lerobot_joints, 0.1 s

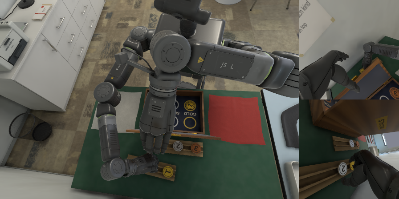R joints 95 12 -87 43 127 -85 -119, 606 -22 52, 21 27 -94, -78 62 0, 39, tips 15 10 124, 15 84 126, 6 44 74, -10 41 66, -21 39 60. L joints 141 13 -85 78 92 -97 66, 505 -4 412, 0 0 -100, -100 0 0, 96, tips 15 12 123, 21 -106 124, 4 -106 125, -13 -107 122, -28 -104 102. Torso joints 172. Base. Camera 606 68 835, -38 -23 -89, -31 94 -11
{"right_j1.pos": 95.4, "right_j2.pos": 11.7, "right_j3.pos": -87.1, "right_j4.pos": 43.3, "right_j5.pos": 126.8, "right_j6.pos": -85.3, "right_j7.pos": -119.2, "right_grip.pos": 41, "right_thumb_x.pos": 15.5, "right_thumb_y.pos": 9.6, "right_thumb_z.pos": 124.3, "right_index_x.pos": 15.0, "right_index_y.pos": 83.6, "right_index_z.pos": 125.7, "right_middle_x.pos": 6.0, "right_middle_y.pos": 43.9, "right_middle_z.pos": 73.9, "right_ring_x.pos": -10.3, "right_ring_y.pos": 40.5, "right_ring_z.pos": 66.2, "right_little_x.pos": -21.4, "right_little_y.pos": 38.7, "right_little_z.pos": 59.5, "left_j1.pos": 141.0, "left_j2.pos": 12.9, "left_j3.pos": -84.7, "left_j4.pos": 78.4, "left_j5.pos": 92.3, "left_j6.pos": -96.8, "left_j7.pos": 65.8, "left_grip.pos": 100, "left_thumb_x.pos": 15.1, "left_thumb_y.pos": 12.0, "left_thumb_z.pos": 123.1, "left_index_x.pos": 21.1, "left_index_y.pos": -105.7, "left_index_z.pos": 124.2, "left_middle_x.pos": 4.0, "left_middle_y.pos": -106.2, "left_middle_z.pos": 125.3, "left_ring_x.pos": -12.5, "left_ring_y.pos": -106.9, "left_ring_z.pos": 121.5, "left_little_x.pos": -28.1, "left_little_y.pos": -104.4, "left_little_z.pos": 102.2, "t1.pos": 172.3, "forward.pos": 0.0, "left.pos": 0.0, "turn_left.pos": 0.0}

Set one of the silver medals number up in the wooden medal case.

{"right_j1.pos": 95.1, "right_j2.pos": 11.5, "right_j3.pos": -87.1, "right_j4.pos": 43.1, "right_j5.pos": 126.6, "right_j6.pos": -85.1, "right_j7.pos": -119.5, "right_grip.pos": 40, "right_thumb_x.pos": 15.5, "right_thumb_y.pos": 10.4, "right_thumb_z.pos": 124.3, "right_index_x.pos": 15.1, "right_index_y.pos": 83.8, "right_index_z.pos": 125.7, "right_middle_x.pos": 6.0, "right_middle_y.pos": 43.9, "right_middle_z.pos": 74.0, "right_ring_x.pos": -10.4, "right_ring_y.pos": 40.6, "right_ring_z.pos": 65.8, "right_little_x.pos": -21.1, "right_little_y.pos": 38.8, "right_little_z.pos": 59.5, "left_j1.pos": 141.0, "left_j2.pos": 12.9, "left_j3.pos": -84.7, "left_j4.pos": 78.4, "left_j5.pos": 92.3, "left_j6.pos": -96.8, "left_j7.pos": 65.8, "left_grip.pos": 100, "left_thumb_x.pos": 15.1, "left_thumb_y.pos": 12.0, "left_thumb_z.pos": 123.1, "left_index_x.pos": 21.1, "left_index_y.pos": -105.7, "left_index_z.pos": 124.2, "left_middle_x.pos": 4.0, "left_middle_y.pos": -106.2, "left_middle_z.pos": 125.3, "left_ring_x.pos": -12.5, "left_ring_y.pos": -106.9, "left_ring_z.pos": 121.5, "left_little_x.pos": -28.1, "left_little_y.pos": -104.4, "left_little_z.pos": 102.2, "t1.pos": 172.3, "forward.pos": 0.0, "left.pos": 0.1, "turn_left.pos": 0.0}
